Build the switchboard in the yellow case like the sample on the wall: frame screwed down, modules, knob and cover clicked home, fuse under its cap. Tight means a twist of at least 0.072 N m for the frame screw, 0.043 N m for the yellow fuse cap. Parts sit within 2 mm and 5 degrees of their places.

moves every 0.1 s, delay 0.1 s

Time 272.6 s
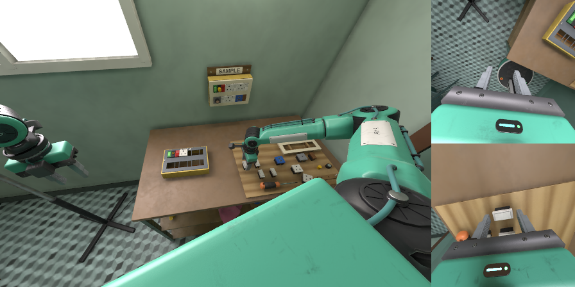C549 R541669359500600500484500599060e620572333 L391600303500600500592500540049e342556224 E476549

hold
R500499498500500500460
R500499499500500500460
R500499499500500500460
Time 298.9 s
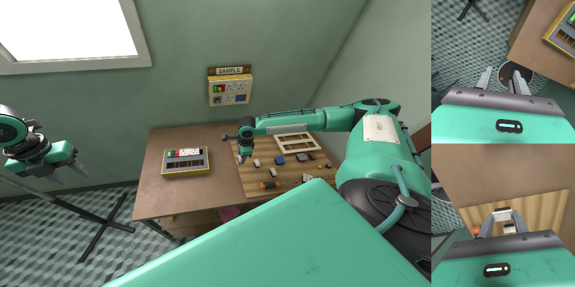C549 R527652358500600499486501599043e613569339 L391600303500600500592500540049e342556224 E476549

R451499519
R451498519
R451499519
R452498519501501500500
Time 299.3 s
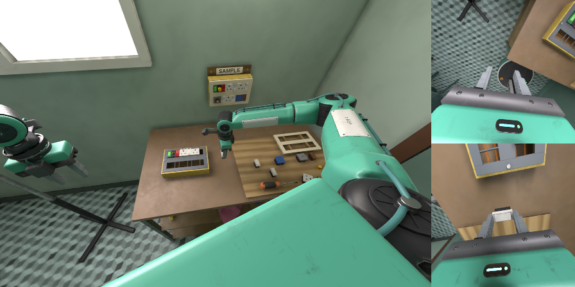C549 R504652367500600499486501599043e593572350 L391600302500600500592500540049e342556224 E476549

R453499518
R454500518e451504513
R458502516e453503510
R469505511
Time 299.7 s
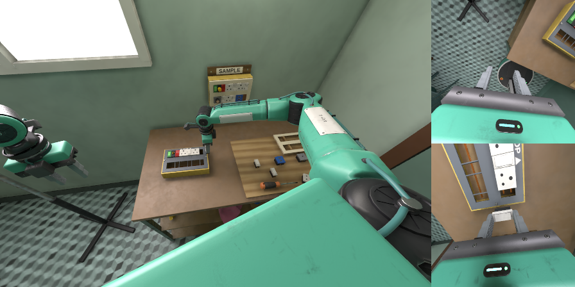C549 R486652375501600500487501599043e577573355 L391600302500600500592500540049e342556224 E476549

R482507507
R494505503
R500501500
hold
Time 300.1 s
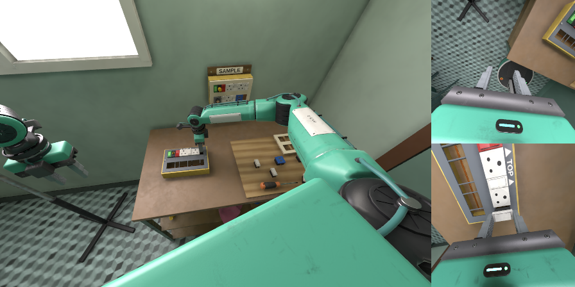C549 R479655377500600500487500599043e567575356 L392600302500600500592500540049e342556224 E476549

hold
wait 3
R502499500
hold
hold
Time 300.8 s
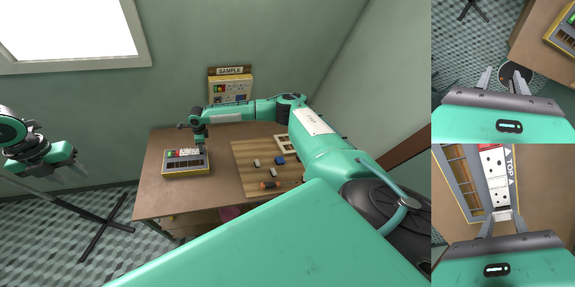C549 R479654378500600500487500599043e567575356 L391600302500600500592500540049e342556224 E476549

R501499499
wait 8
R501504499
R501510498
R501513498
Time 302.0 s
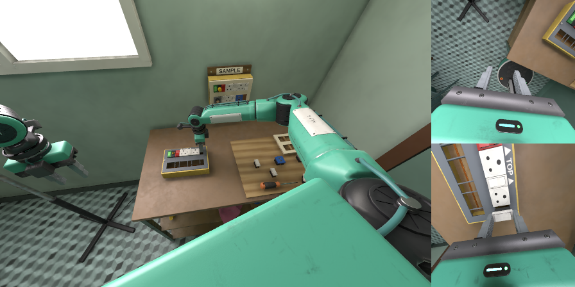C549 R480656377500600500487500599043e567576356 L391600302500600500592500540049e342556224 E476549

R500513499
R501514500
R501515499
R501516499
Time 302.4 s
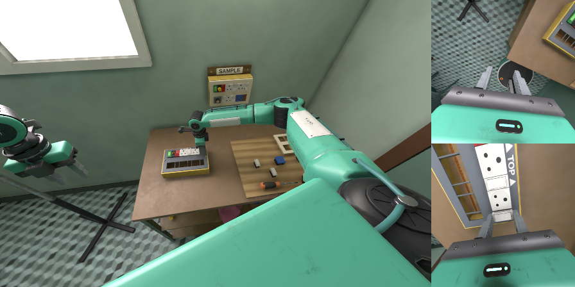C549 R479662378500600500487500599043e566579356 L391600302500600500592500540049e342556224 E476549

R501518499
R501513499
hold
hold
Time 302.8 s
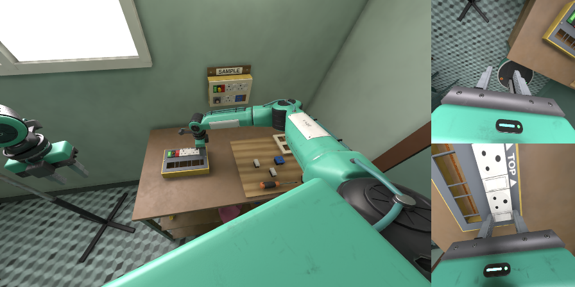C549 R479664379500600500487500599043e564581357 L391600303500600500592500540049e342556225 E476549

hold
R501507499
R501502499500500500510
R501501499500500500508
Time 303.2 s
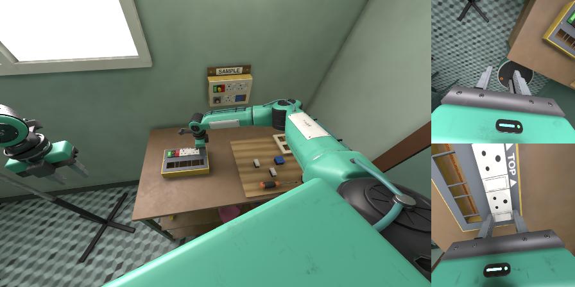C549 R479664378501600500487500599047e565580356 L391600303500600500592500540049e342556225 E476549

R501498498
R503490498
R507480498500500501509e507488502
R520476498
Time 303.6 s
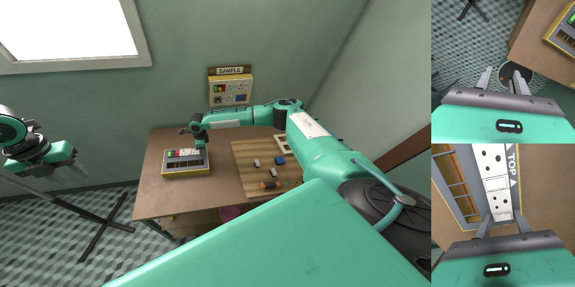C549 R480661377500600500487500599051e568578356 L392600302500600500592500540049e343556224 E476549

R535477498
R546486498
R551495498
R553499497e543493487
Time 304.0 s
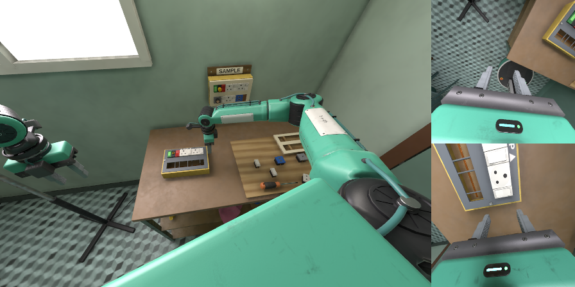C549 R496654377500600500487500599060e586573352 L391600302500600500592500540049e342556224 E476549

R552499497e542492485
R552500497e540493483
R553500497500499499500
R553499498
